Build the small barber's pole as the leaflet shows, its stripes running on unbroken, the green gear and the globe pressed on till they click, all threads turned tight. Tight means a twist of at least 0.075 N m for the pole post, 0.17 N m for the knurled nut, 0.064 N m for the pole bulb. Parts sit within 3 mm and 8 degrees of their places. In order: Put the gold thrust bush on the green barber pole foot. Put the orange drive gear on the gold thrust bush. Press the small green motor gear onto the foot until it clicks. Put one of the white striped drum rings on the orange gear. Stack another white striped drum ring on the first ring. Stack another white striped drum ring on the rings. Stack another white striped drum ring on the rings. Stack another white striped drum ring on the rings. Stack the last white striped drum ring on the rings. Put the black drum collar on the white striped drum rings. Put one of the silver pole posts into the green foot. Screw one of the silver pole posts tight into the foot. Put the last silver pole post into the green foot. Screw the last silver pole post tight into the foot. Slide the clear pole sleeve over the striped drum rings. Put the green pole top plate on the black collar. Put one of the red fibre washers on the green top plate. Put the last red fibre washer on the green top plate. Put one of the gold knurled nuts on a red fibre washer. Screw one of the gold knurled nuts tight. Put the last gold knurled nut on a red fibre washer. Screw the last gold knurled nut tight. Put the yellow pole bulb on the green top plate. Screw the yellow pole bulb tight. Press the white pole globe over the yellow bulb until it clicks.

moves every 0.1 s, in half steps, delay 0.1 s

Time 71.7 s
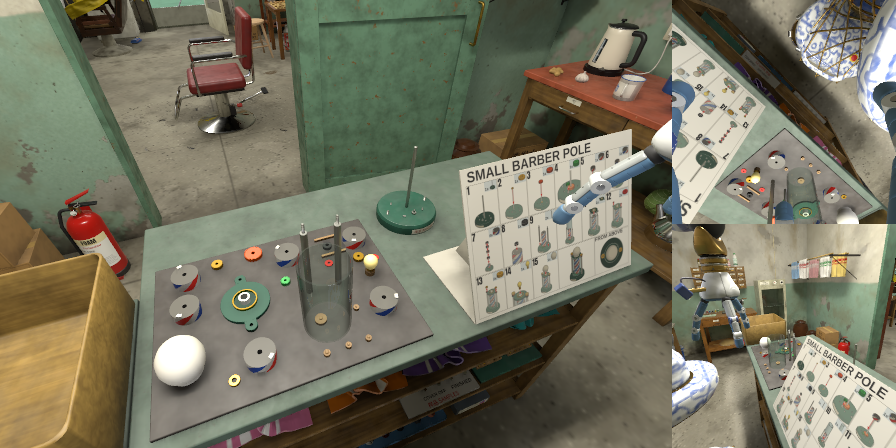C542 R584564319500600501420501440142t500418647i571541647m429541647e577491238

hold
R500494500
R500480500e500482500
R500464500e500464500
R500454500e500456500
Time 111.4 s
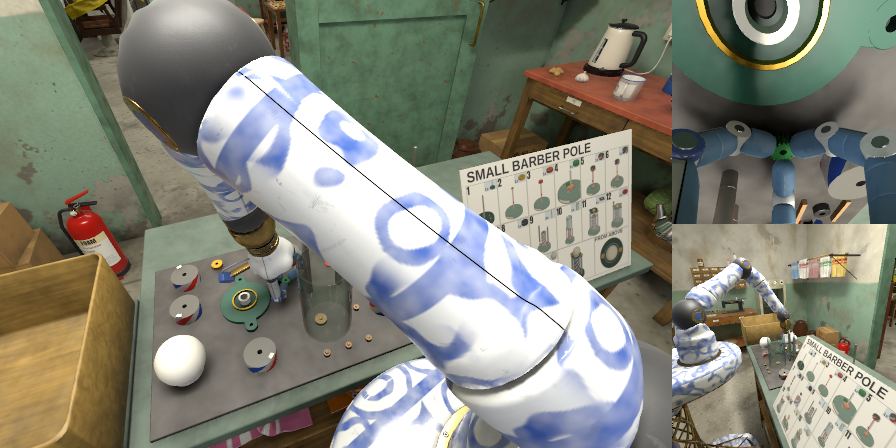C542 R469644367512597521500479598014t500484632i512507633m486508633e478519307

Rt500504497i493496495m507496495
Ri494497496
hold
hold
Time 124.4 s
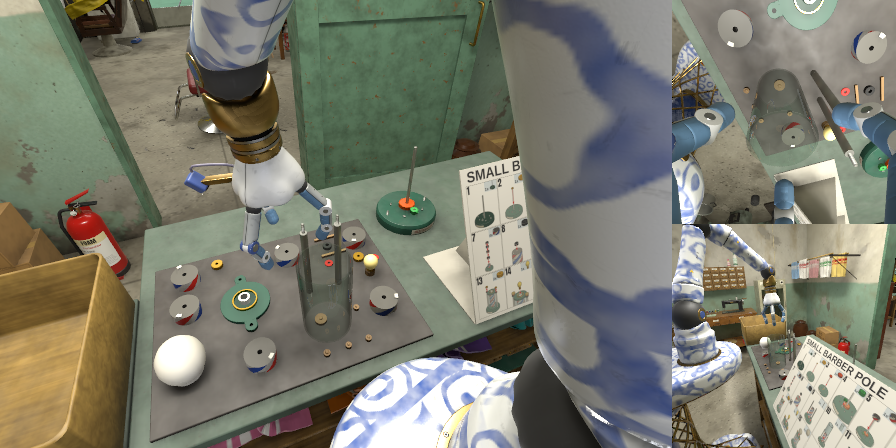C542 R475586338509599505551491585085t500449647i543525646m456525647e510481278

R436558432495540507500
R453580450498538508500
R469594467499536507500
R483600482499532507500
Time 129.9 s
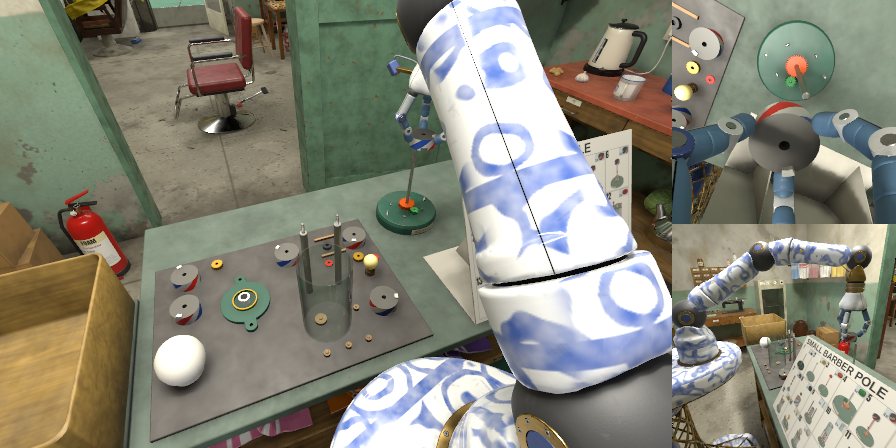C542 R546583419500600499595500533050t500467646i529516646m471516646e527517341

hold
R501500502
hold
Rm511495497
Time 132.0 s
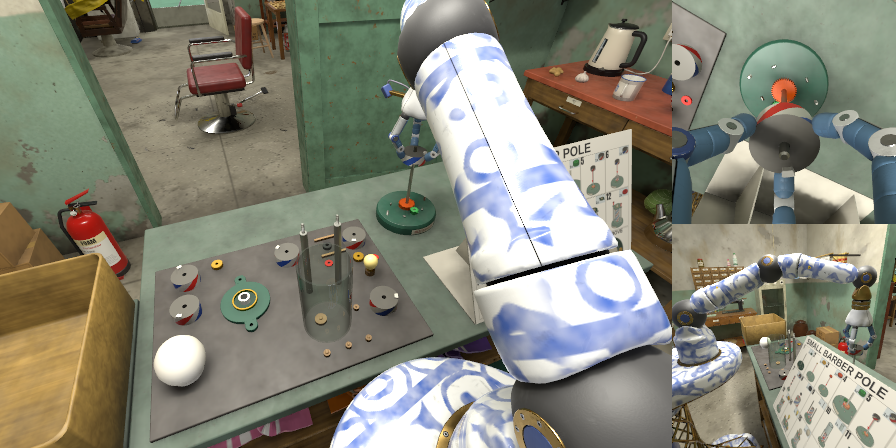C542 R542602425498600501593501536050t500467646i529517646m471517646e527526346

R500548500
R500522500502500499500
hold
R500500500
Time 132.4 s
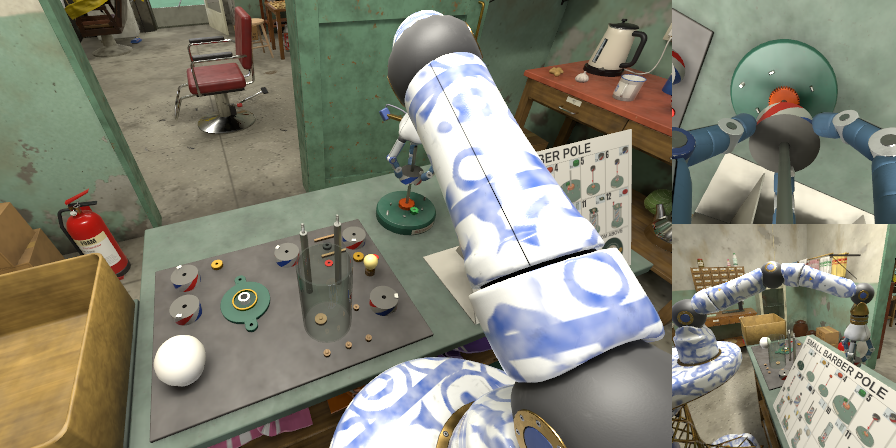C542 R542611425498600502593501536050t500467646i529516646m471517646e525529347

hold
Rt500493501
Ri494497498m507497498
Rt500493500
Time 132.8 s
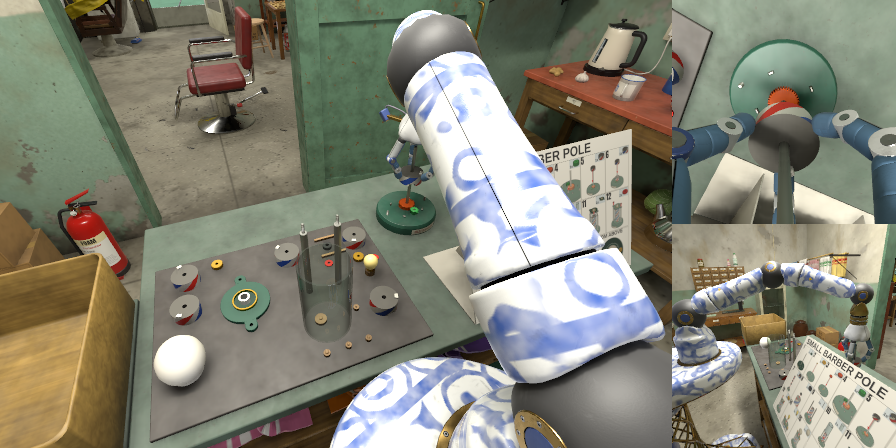C542 R543611425499600502593501536053t500463647i529515646m471516646e525529347

Rt500494499i493499498
Rt500495499
hold
hold
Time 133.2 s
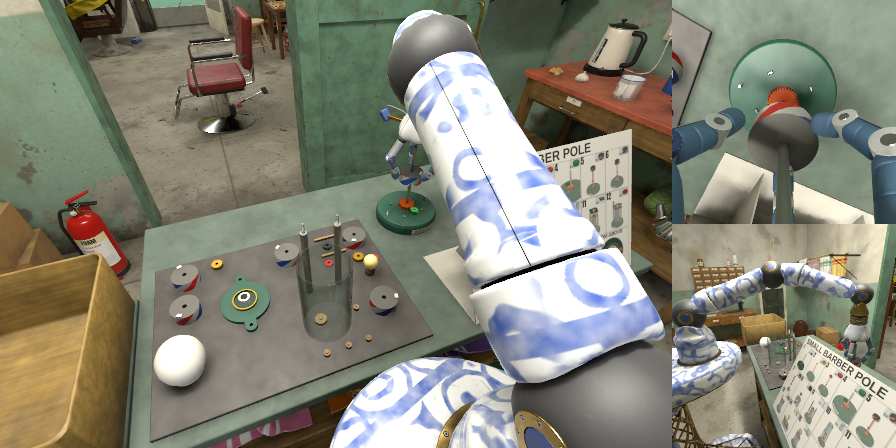C542 R543611425499600502593501536057t500456646i529516646m470516646e525529347

hold
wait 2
R497504499503500489500
R496510497507500476500
R495514498512502464500
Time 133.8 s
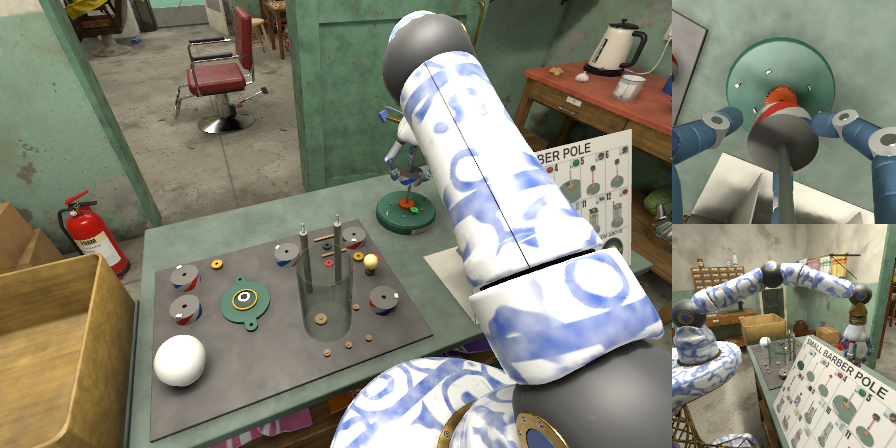C542 R543612425507600505593492535058t500456646i529516646m470516646e520528345

R495518498514502458500
R495522498517500455500
R495524498516500458500
R495532498513500466500
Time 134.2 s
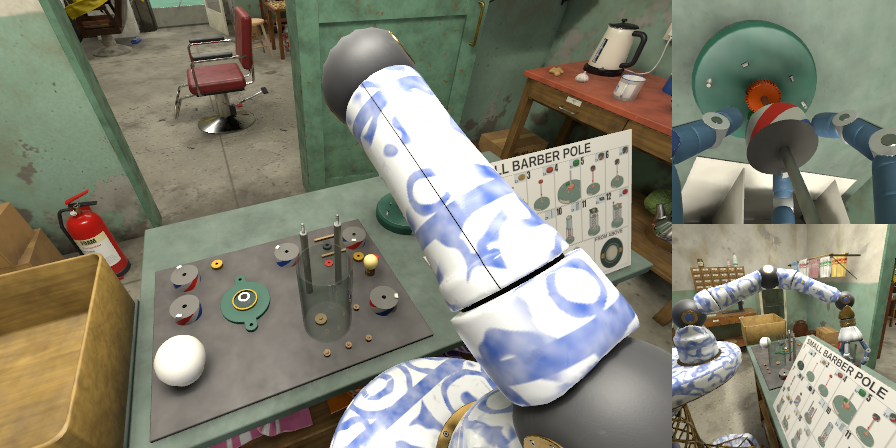C542 R542617425536592515586461532057t500456646i529516646m471516646e503532340

R496542500510500476500
R498548501504500486500
R500546500
R500536500
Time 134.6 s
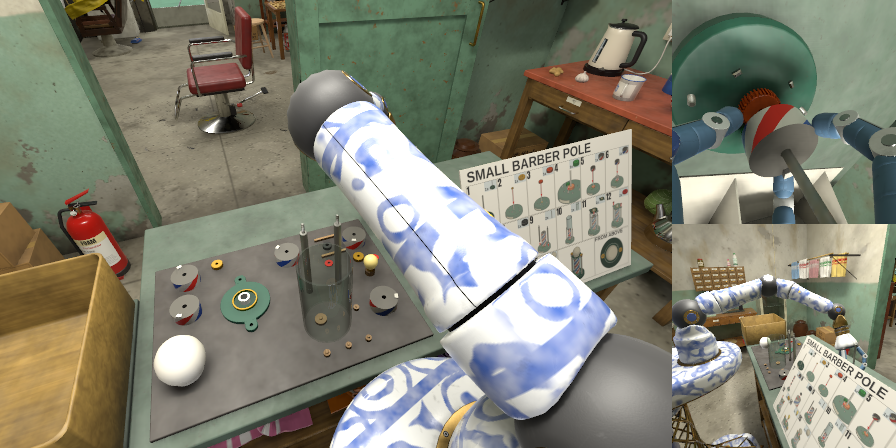C542 R543627425546587519582451530057t500456646i529516646m471516646e498541340

R497522499
R497512499
hold
R500500500
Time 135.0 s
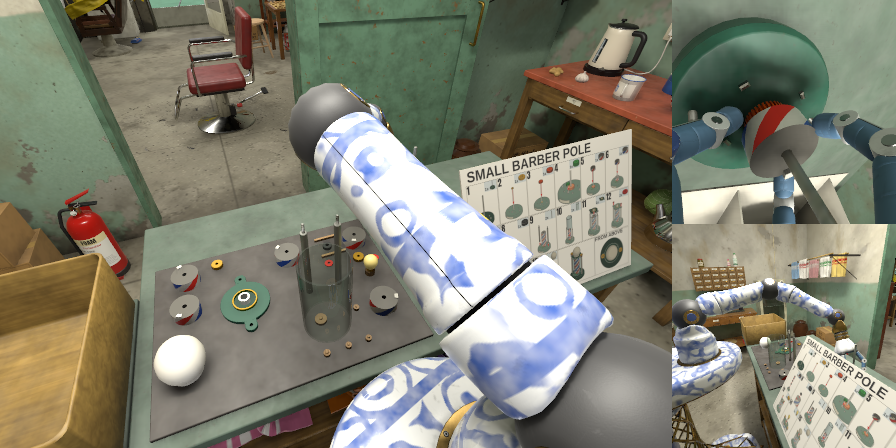C542 R542630425546587519581450530058t500456646i529517646m471517646e498543340

hold
Ri495498499m505498499
Ri498500500m502499500
R500496500i500501500m499500500
Rt500498500i501501500m499501500
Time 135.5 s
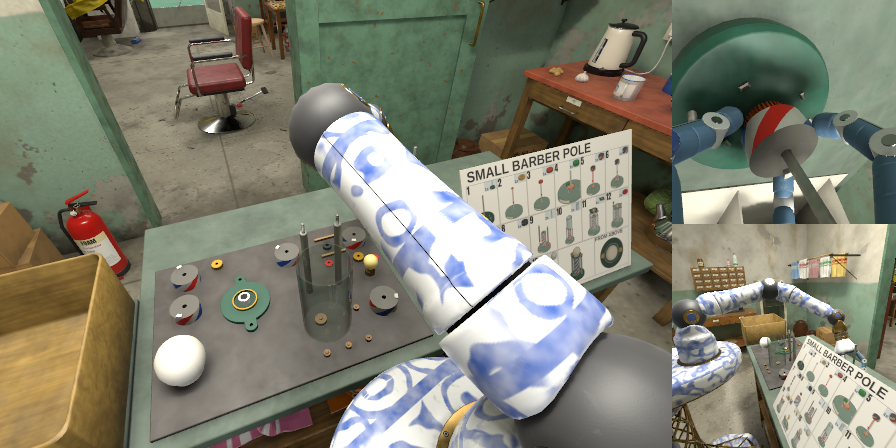C542 R542630425546587519582451530059t500456646i529517646m470517647e498543340

R500498500t500497500i502501500m499501500
Rt500496500i502501500m498502500
R500498500t500494500i507504500m494504500
R500490500t500492501i512507501m488507500
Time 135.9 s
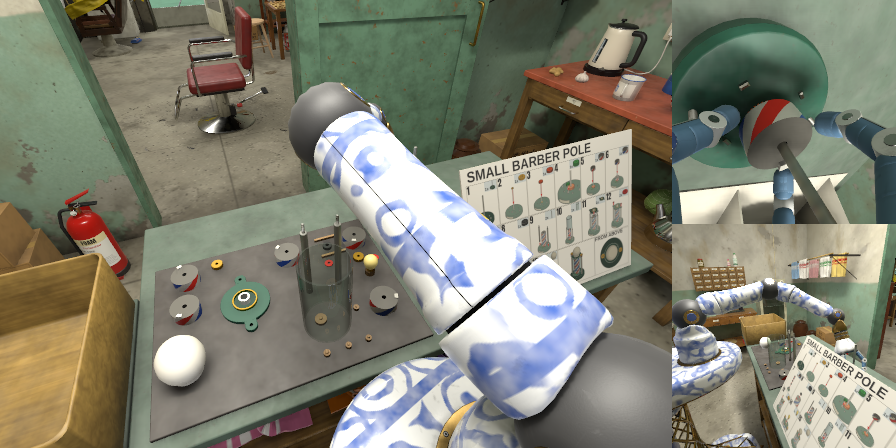C542 R542629425546587519582451530065t500452646i532519646m467518647e498543340

R496476497t500495501m489507500
R482450492t500499501i508504500
R468422487t500502500i504502500
R473400487
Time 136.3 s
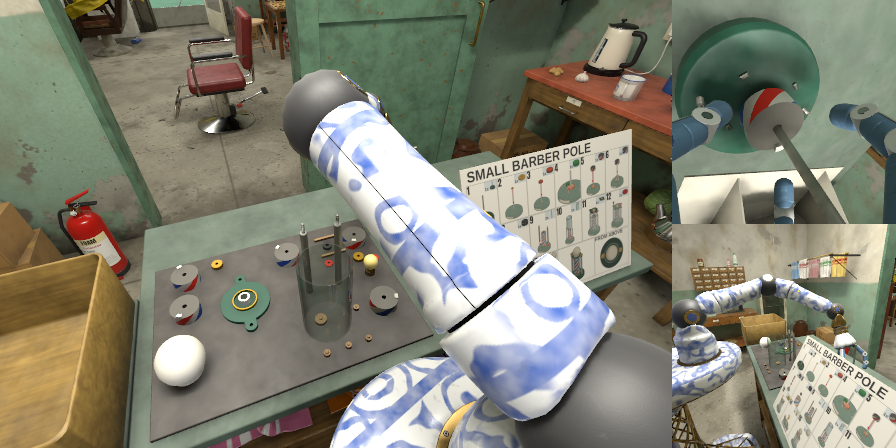C542 R539619423546587519581450530084t500448647i543525647m457525647e495536336

R483390493t500502500
R492384493498502501500t500501500
R494388485499506503500e504450478
R489426454498518508500
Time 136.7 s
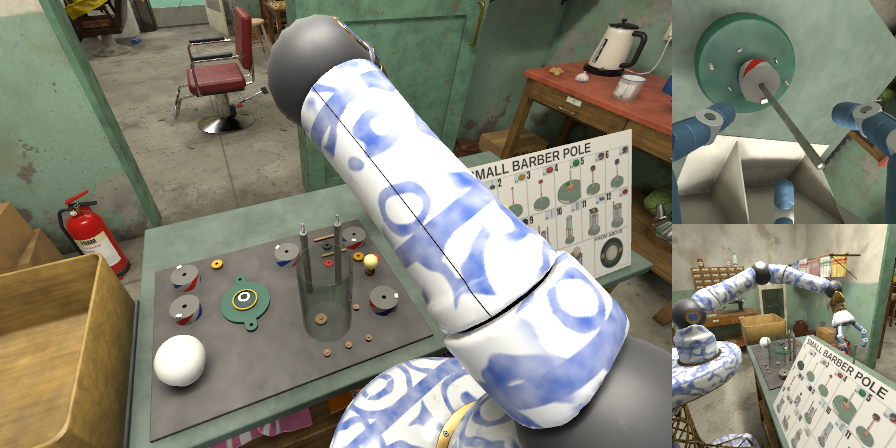C542 R536595421545587518583451529084t500449647i543525647m457525647e496523331

R480472420495530516500
R477514401494538519500
R478544399495538521500
R476558400495538521500
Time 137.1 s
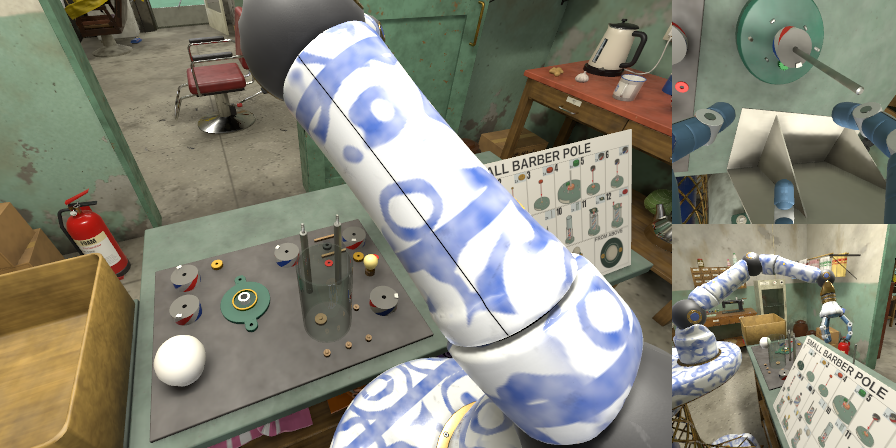C542 R532595402536593506593464509084t500449647i543525647m457525647e492515321

R476558400497538520500
R478558399500538521500
R477558397500538521500
R477556397502538521500
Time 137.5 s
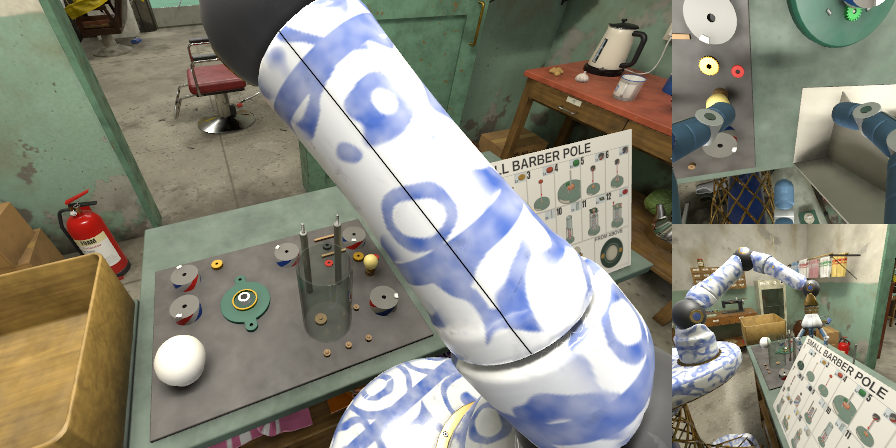C542 R526608379522598498596478483084t500449647i543525647m457525647e490509313

R477558397504538520500e497474465
R479558400504536520500
R479560409505534518500
R485564433506528515500
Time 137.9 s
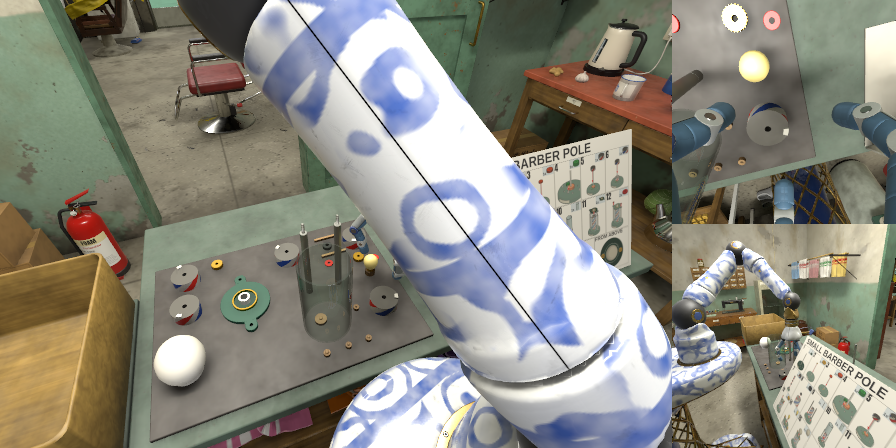C542 R521621358506600498590493456084t500449647i543525647m457525647e491503307

R493562461504522512500
R499548485502514508500
R500528496502508504500
R501512497
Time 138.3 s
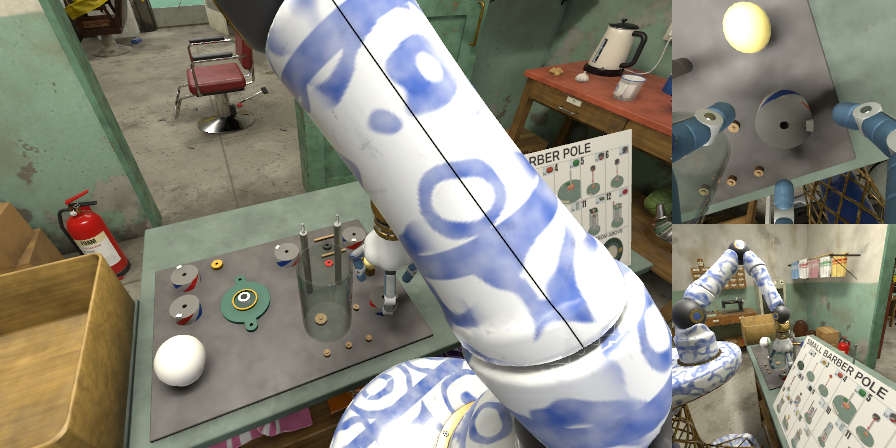C542 R520632353500600500584500446084t500449647i543525647m457525647e493504312

hold
R501500502
hold
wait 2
R500512500t500506500i495497500m505497500
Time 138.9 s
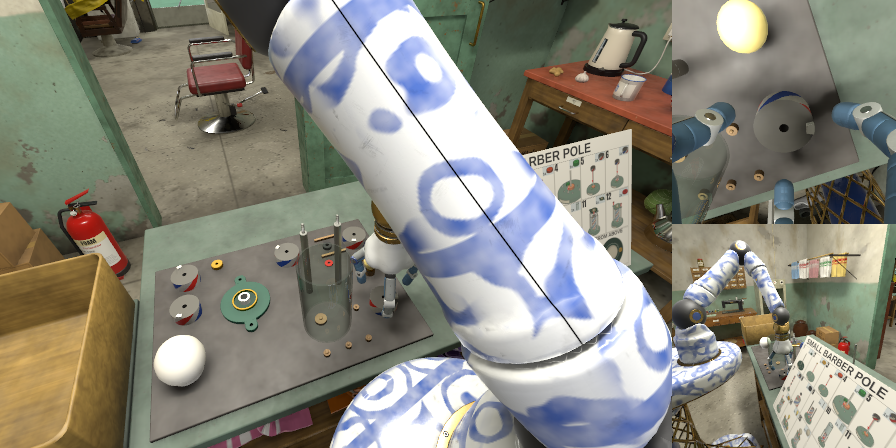C542 R520632353500600500584500446084t500449647i543525647m457525647e493505312

R499524503t500511500i490495500m510494500
R499530503t500512500i490494500m510494500
R500526500t500512500i489494500m510494500
R502516499t500501500i498499500m501499500
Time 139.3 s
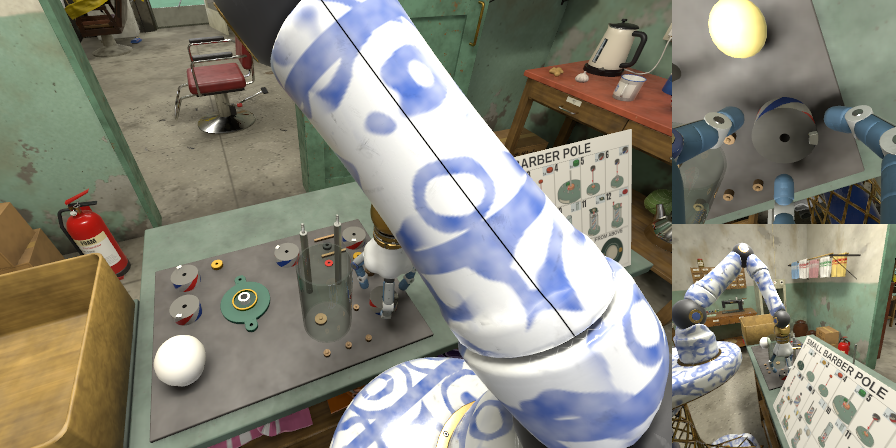C542 R520637353500600500584500446064t500460647i535520647m465520647e493508316

Rt500505499i494496498m506496499
Rt500502500i498499500m502499500
Rt500505500i496497500m504498500
Rt500499500i500500501m501500500
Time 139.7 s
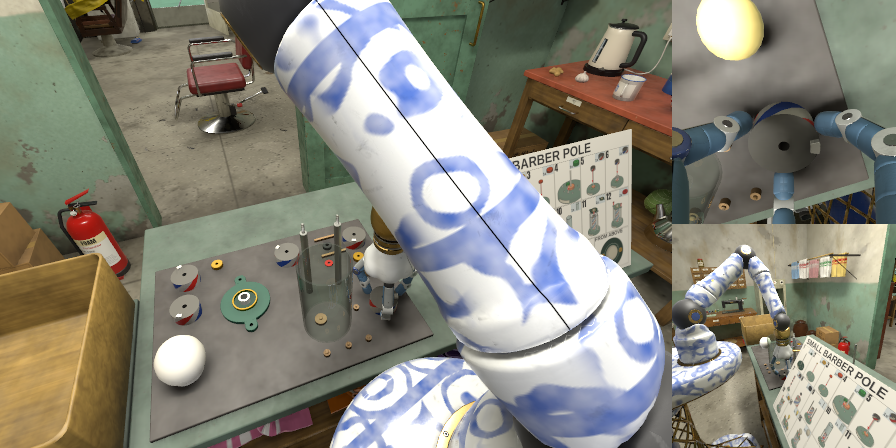C542 R520639353500600500584500446053t500466647i530517647m470518647e493509316

Rt500503499i496497499m505497499
Rt500506498i491495497m509495497
Rt500509498i489494496m511494497
Rm510494497
R500496500
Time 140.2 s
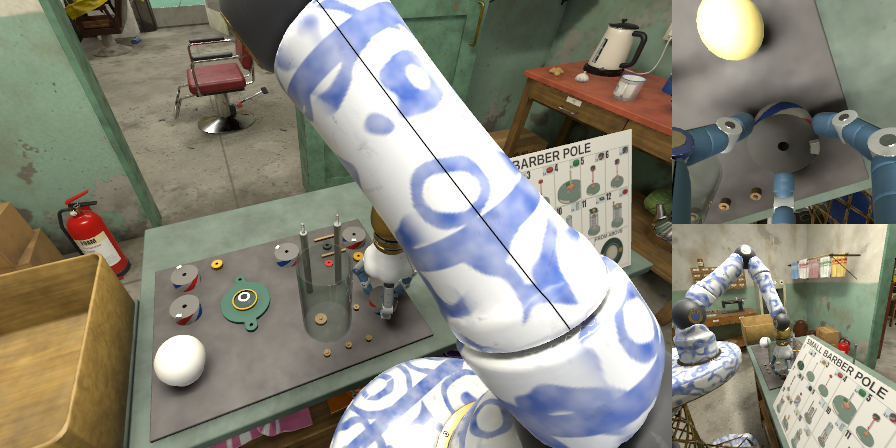C542 R520639353500600500584500446050t500466646i529516646m471517646e493509316

R500478500500498500500t500507498
R502456504500494500500
R507426521500488500500e505466463
R516406543500486500500e511466465
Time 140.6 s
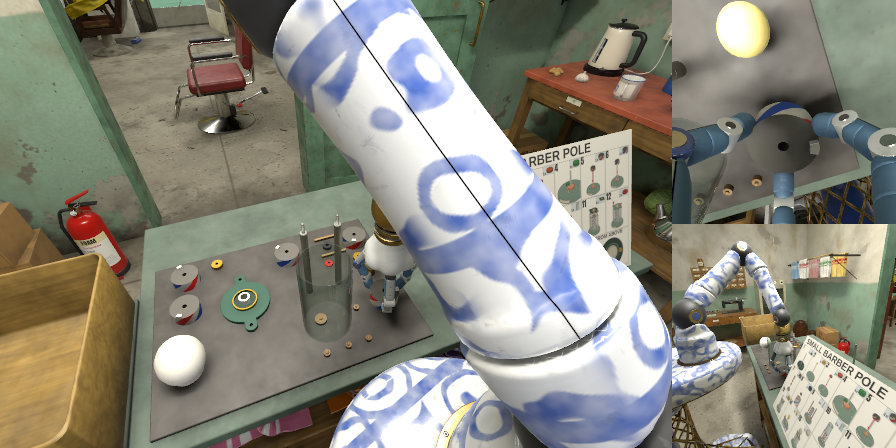C542 R521629355500600500586500450050t500466646i528516646m471517646e494503311

R525408568500484500500e517478489
R535422588500482500500e523496517
R539432599500482500500
R540436601500482500500
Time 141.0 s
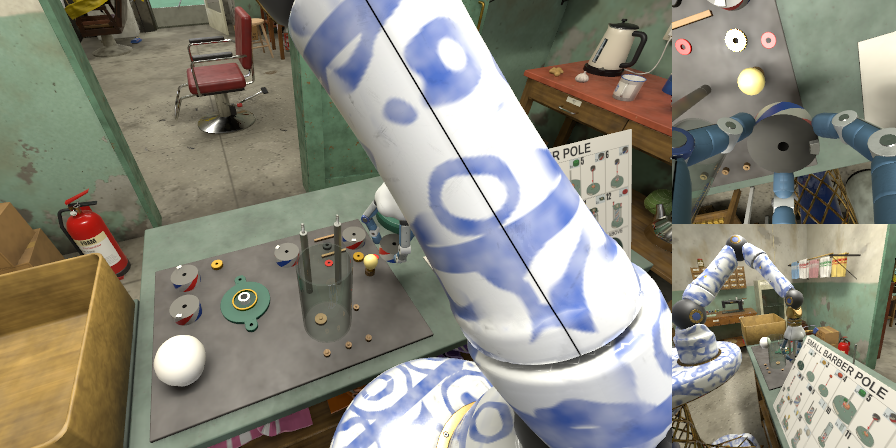C542 R527611373499600500592500461050t500466646i528516646m471517646e499501313

R540436601500482500500
R541436603500482500500
R540438601500482500500
R539438602502482499500
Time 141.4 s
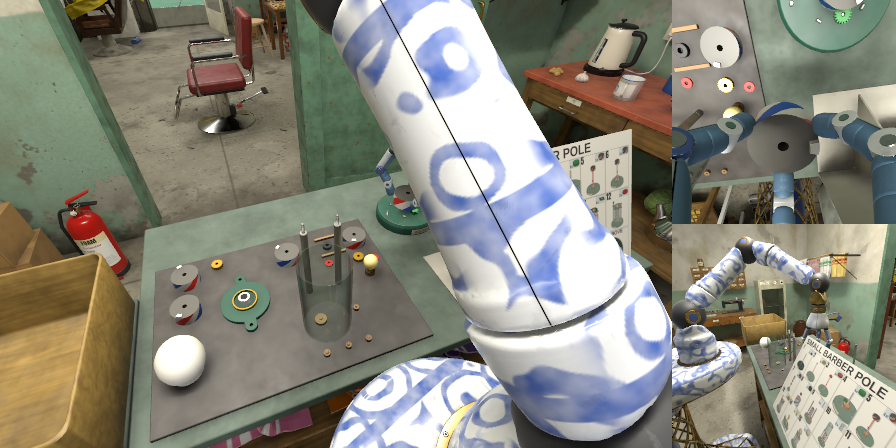C542 R536598394500600499597500474050t500466646i528516646m471517646e506506325

R539436604502482499500
R538438600501484502500
R531456579501486502500
R521472557503490501500
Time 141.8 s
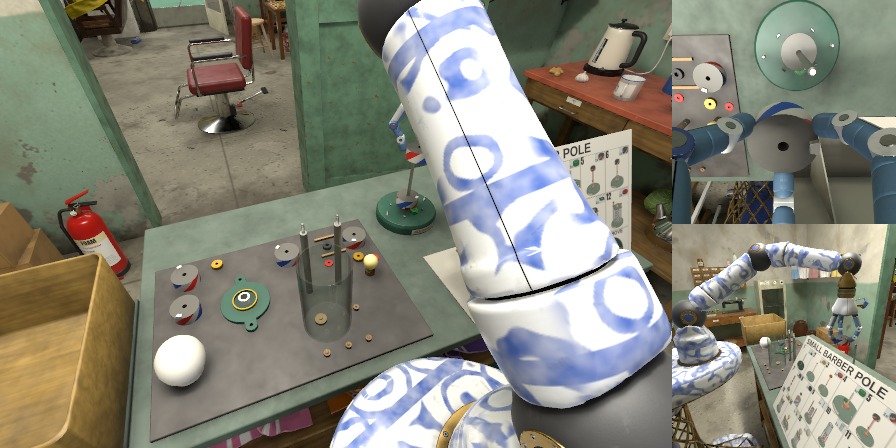C542 R543585414500600498599500486050t500466646i528516646m471517646e519515338

R511486533
R505494513503498501500
hold
hold
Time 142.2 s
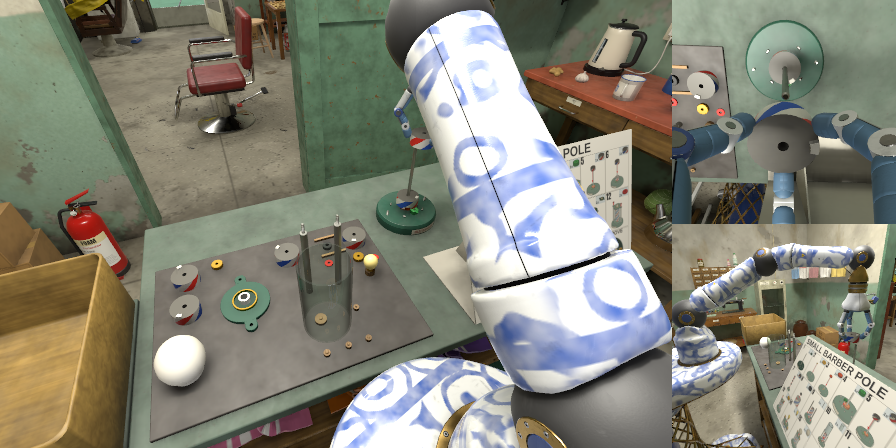C542 R545583419500600500599500488050t500466646i528516646m471517646e523517341

hold
R496506514500502500500
R491514525500504500500
R491524530
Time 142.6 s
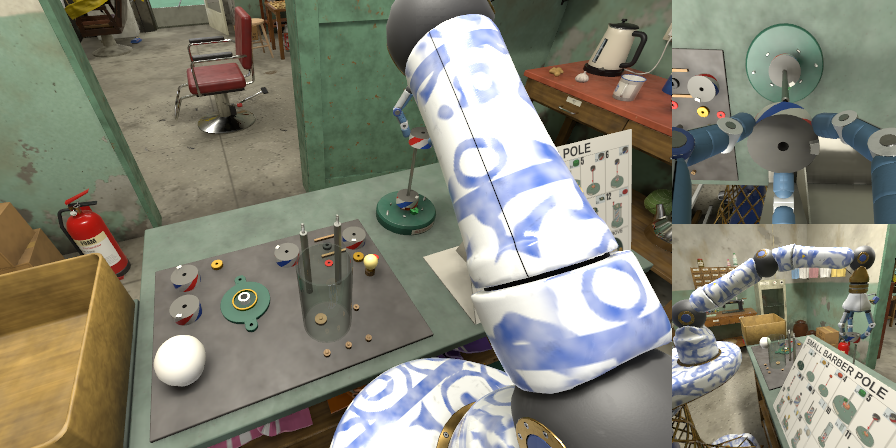C542 R544585422500600500599500487050t500466646i528516646m471517646e524521343

R493528524501504502500
R496522514
R498516505
hold
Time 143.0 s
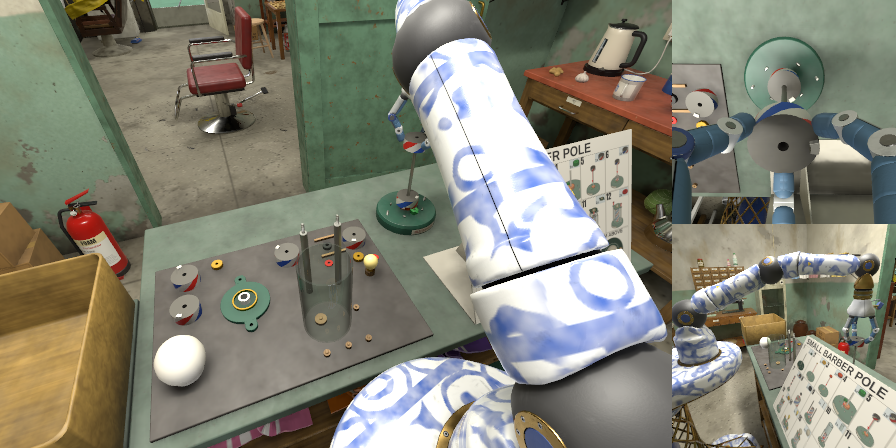C542 R543589425499600500599501485050t500466646i528516646m471517646e526525345

hold
Ri492495498m511495497
hold
R500504500
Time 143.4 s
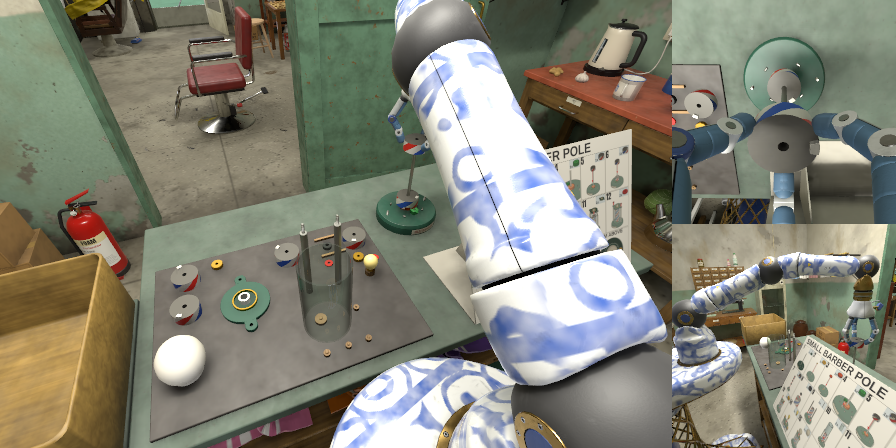C542 R543590425499600500599501485050t500467646i529517646m471517646e526525345

R500526500
R500550500
R500574500e484528508
R500582500
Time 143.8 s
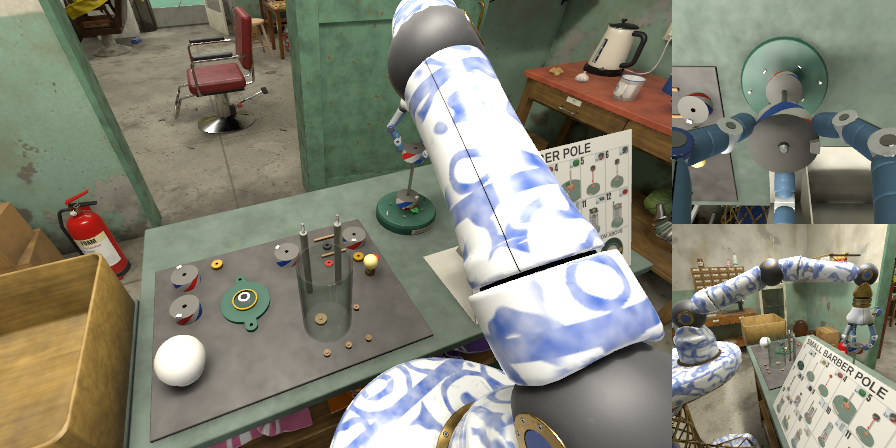C542 R543600425499600500599501485050t500467646i529516646m471517646e524528346

R500572500
R500548500
R500522500
hold
